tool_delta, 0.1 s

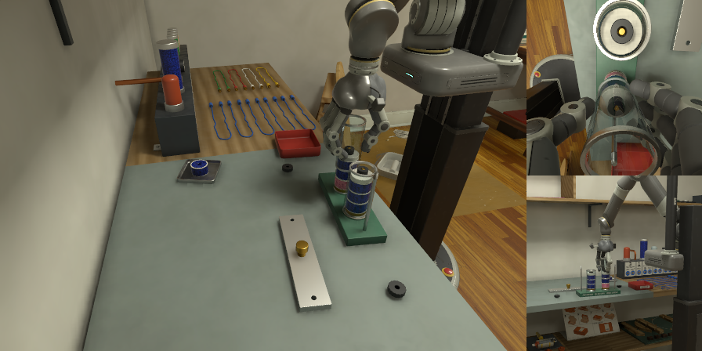R 206 391 704, 0 100 0, -99 0 -11, 54, tips 0 -37 175, 30 28 177, 0 40 179, -30 29 177. Base. Camera 548, -1 56 83, 100 1 0

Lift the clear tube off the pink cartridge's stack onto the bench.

R500500467500500500485t500509498i500500500m500487498r500499500 B500500500
